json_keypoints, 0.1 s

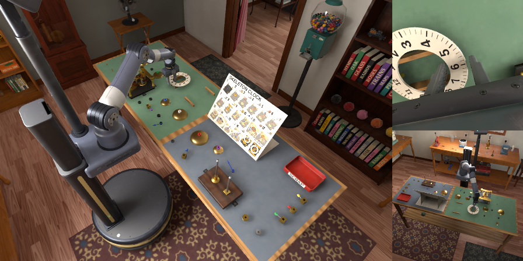R 618 298 38, 0 0 -100, -100 1 0, 43. Base. Camera -60 -873 1099, 39 51 -77, 79 -61 -1
{"arm": {"points": [618.1, 297.9, 157.8, 649.2, 297.3, 37.7, 586.3, 297.8, 37.9]}, "base": [0.0, 0.0, 0.000]}

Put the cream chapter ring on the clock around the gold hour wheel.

{"arm": {"points": [617.7, 298.7, 157.9, 637.2, 298.1, 37.8, 597.4, 298.4, 37.9]}, "base": [0.0, 0.1, 0.000]}
